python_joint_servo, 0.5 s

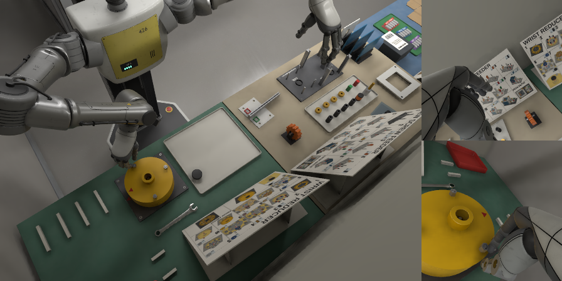R joints 116 57 -116 131 -100 85 -29, 446 -232 84, 0 0 -100, 53 -85 0, 4, tips 16 36 134, 17 65 136, 7 47 80, -11 43 71. L joints 80 83 -34 110 88 -98 45, 592 382 404, 0 0 -100, -100 0 0, 104, tips 9 10 133, 25 -112 135, 7 -113 135, -11 -113 131. Torso joints 645. Base. Camera 915 -279 1025, -35 31 -88, 60 80 4
right.servo_j([2.030, 0.992, -2.029, 2.292, -1.745, 1.481, -0.509])
right.gripper.move(0.004)
right.move_thumb(0.016, 0.036, 0.134)
right.move_index(0.017, 0.065, 0.136)
right.move_middle(0.007, 0.047, 0.080)
right.move_ring(-0.011, 0.043, 0.071)
left.servo_j([1.392, 1.451, -0.591, 1.913, 1.531, -1.703, 0.793])
left.gripper.move(0.104)
left.move_thumb(0.009, 0.010, 0.133)
left.move_index(0.025, -0.112, 0.135)
left.move_middle(0.007, -0.113, 0.135)
left.move_ring(-0.011, -0.113, 0.131)
torso.move(0.645)
base.move(0.000, 0.000, 0.000)

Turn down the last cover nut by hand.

right.servo_j([2.018, 1.015, -2.036, 2.217, -1.759, 1.465, -0.599])
right.gripper.move(0.005)
right.move_index(0.017, 0.066, 0.136)
left.servo_j([1.391, 1.451, -0.591, 1.911, 1.530, -1.701, 0.791])
